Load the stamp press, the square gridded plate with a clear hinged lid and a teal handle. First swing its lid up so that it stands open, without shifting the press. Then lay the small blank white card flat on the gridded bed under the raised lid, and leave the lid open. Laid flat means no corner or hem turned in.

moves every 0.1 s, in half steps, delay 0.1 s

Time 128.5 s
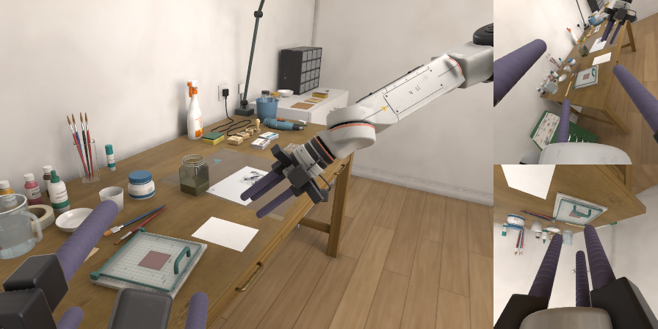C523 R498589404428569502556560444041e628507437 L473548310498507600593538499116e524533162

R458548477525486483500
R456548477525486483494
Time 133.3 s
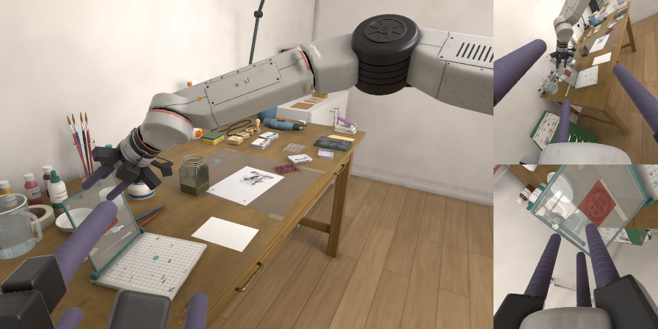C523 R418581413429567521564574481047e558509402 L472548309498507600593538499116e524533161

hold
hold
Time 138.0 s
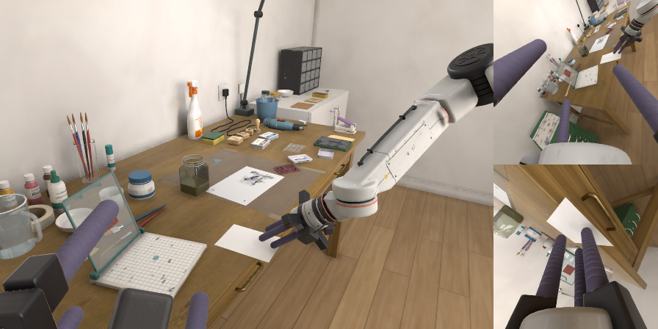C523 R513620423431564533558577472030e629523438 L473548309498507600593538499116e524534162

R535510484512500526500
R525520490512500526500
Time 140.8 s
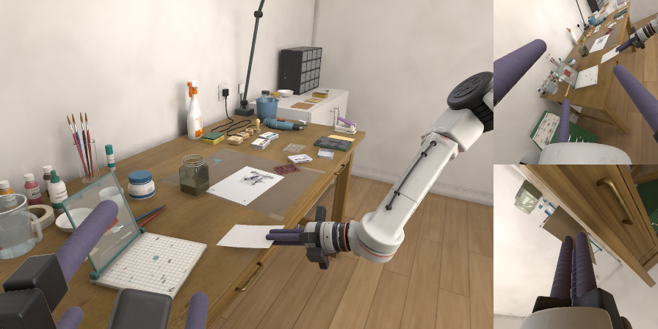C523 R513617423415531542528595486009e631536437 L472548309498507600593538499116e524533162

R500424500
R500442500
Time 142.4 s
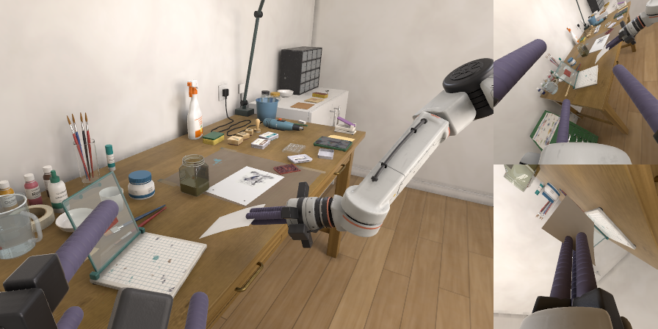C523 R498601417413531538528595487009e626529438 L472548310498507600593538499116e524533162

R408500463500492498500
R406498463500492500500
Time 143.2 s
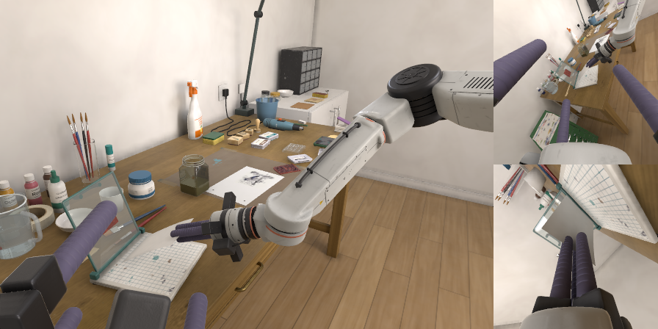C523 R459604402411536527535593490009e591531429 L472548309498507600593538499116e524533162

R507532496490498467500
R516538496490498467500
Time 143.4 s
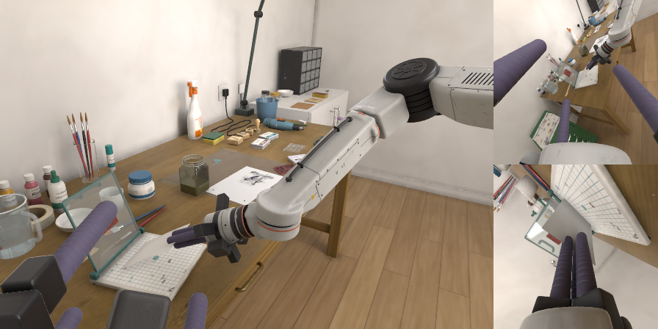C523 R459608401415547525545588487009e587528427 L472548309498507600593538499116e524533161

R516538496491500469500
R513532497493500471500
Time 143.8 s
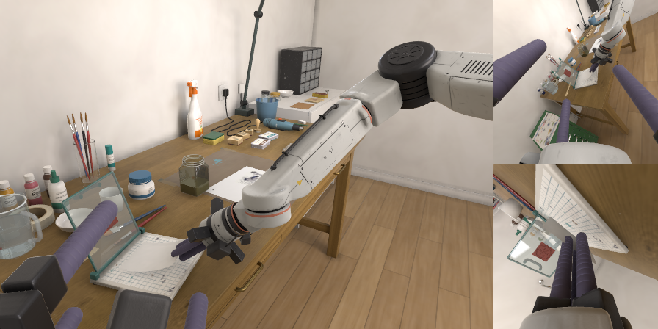C523 R461615400427565521563576483009e582520425 L472548309498507600593538499116e524533161

hold
hold
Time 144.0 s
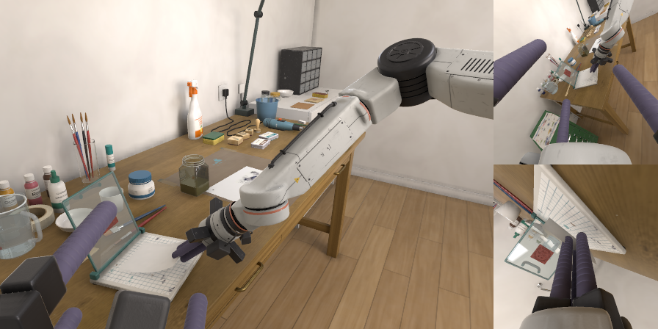C523 R462616400428567521564575482009e581519424 L472548309498507600593538499116e524533162

hold
hold
R502498500500500500540
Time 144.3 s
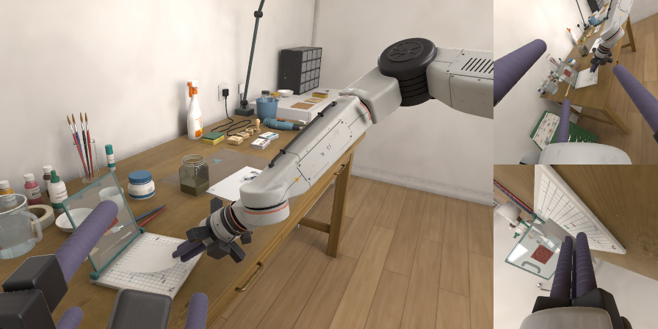C523 R462616400429567521564574482009e581519424 L472548309498507600593538499116e524533162

R502498500500500500540
R502498500500500500540
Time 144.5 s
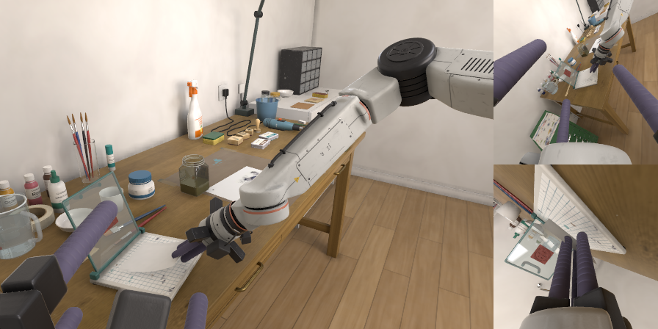C523 R462616400429567521564574482021e581519424 L472548309498507600593538499116e524533162

R504498501500500500540
R504498501500500502540
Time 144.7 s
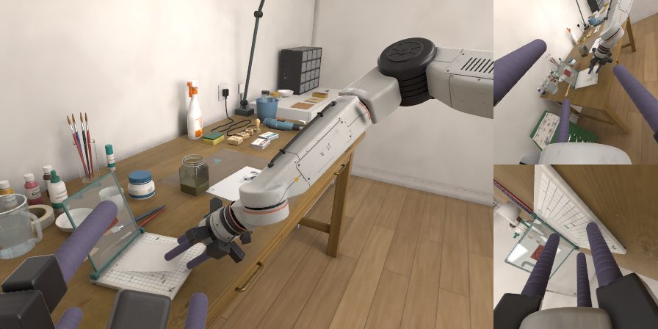C523 R461616400429567521564574482057e581519424 L472548309498507600593538499116e524533162

R502498500500500502536
hold
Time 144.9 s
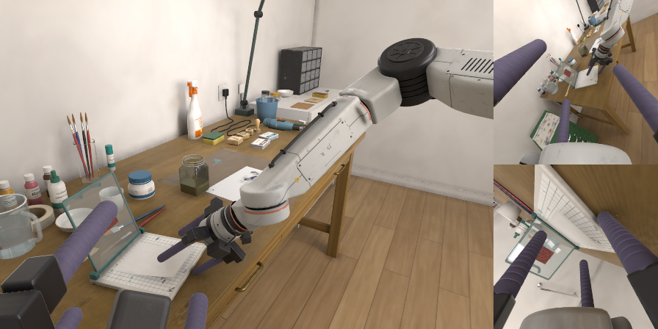C523 R462616400428567521564575482097e581519424 L472548309498507600593538499116e524533162

R502498500500500500500
R508498500
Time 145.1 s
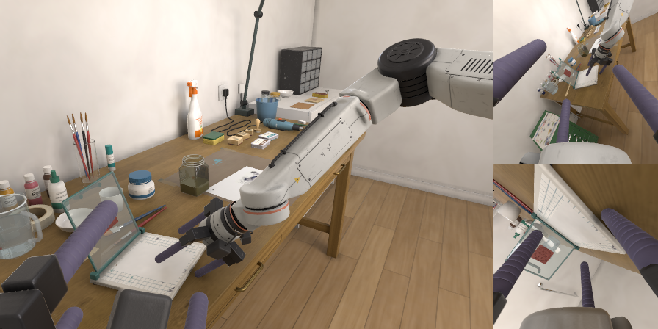C523 R462616400428567521564575482104e581519424 L472548309498507600593538499116e524533162

R522496495
R538490489
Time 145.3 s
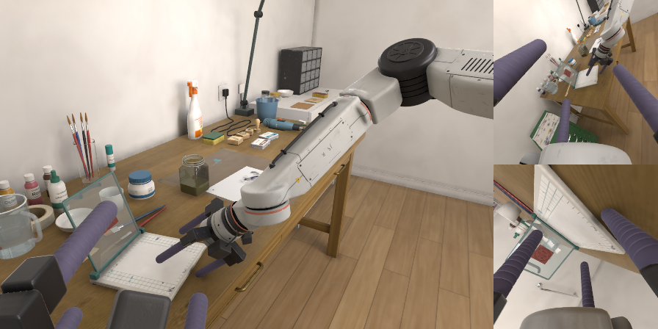C523 R463616400428567521564575482104e581519424 L472548309498507600593538499116e524533162

R551476486499500496500
R555458485496500491500
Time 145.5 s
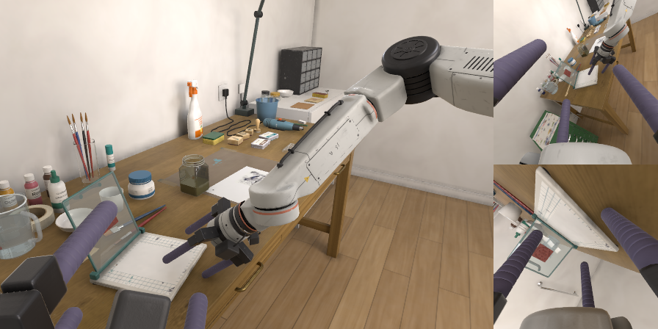C523 R467615399429567521565574482104e584518426 L472548309498507600593538499116e524533162

R554438482495500486500
R551428484496500483500e528432503
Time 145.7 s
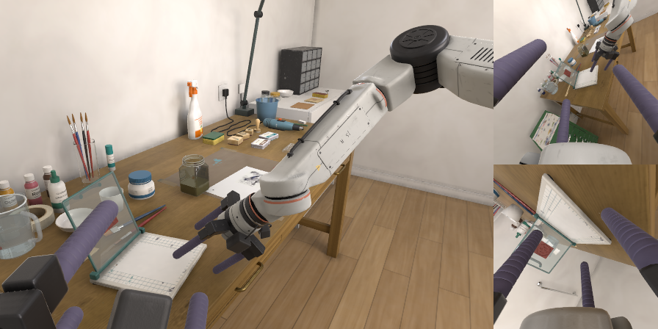C523 R473609397431570520567571481104e587513427 L472548309498507600593538499116e524533162

R547422487496500484500e529432499
R538430489495500486500e528436496
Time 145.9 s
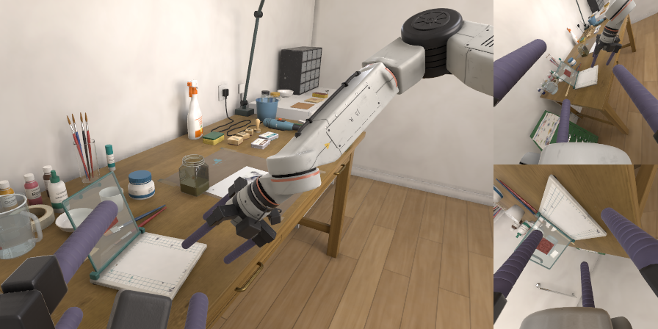C523 R479601395436574519571567480104e591505428 L472548309498507600593538499116e524534162

R527446490495500486500e516452494
R518466494497500489500
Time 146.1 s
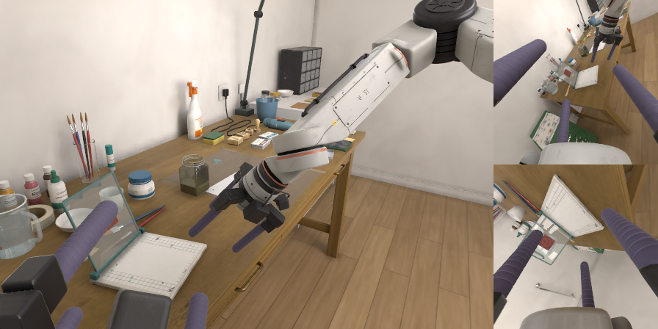C523 R482594394439577517574563479104e595498428 L473548309498507600593538499116e524534162

R508482500
hold
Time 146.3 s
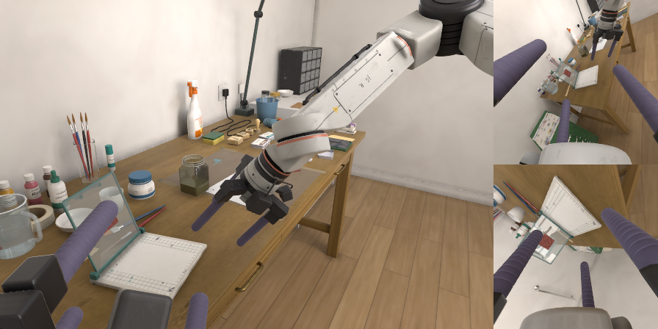C523 R484591394442579517576561478104e596495427 L472548309498507600593538499116e524533162

hold
hold
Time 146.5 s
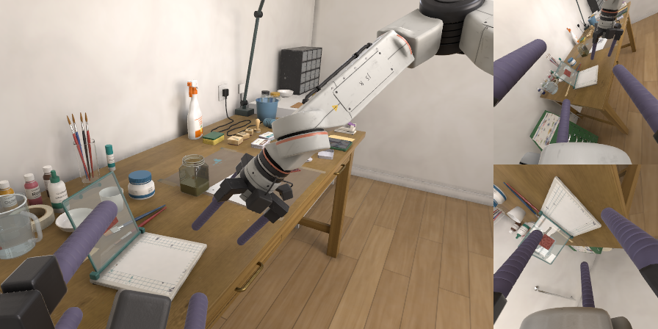C523 R484591394442580517577560478104e596494427 L472548309498507600593538499116e524533162

hold
hold
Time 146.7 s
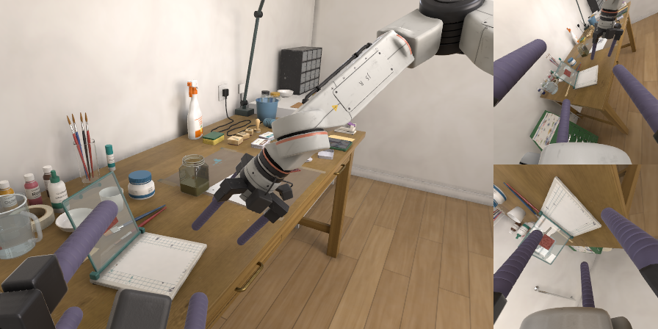C523 R484591394442580517577560478104e596494427 L472548309498507600593538499116e524533162

hold
hold
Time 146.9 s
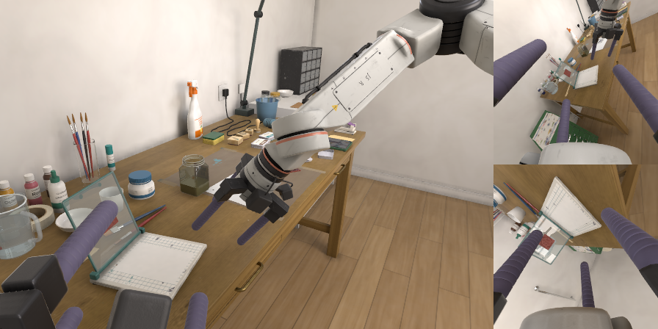C523 R484591394442580517577560478104e596494427 L472548309498507600593538499116e524533162

hold
hold
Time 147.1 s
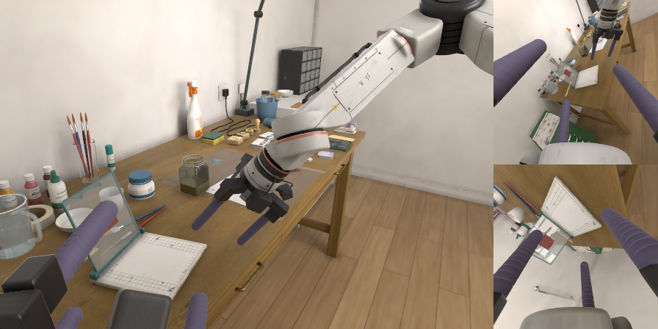C523 R484591394442580517577560478104e596494427 L472548309498507600593538499116e524533162

done
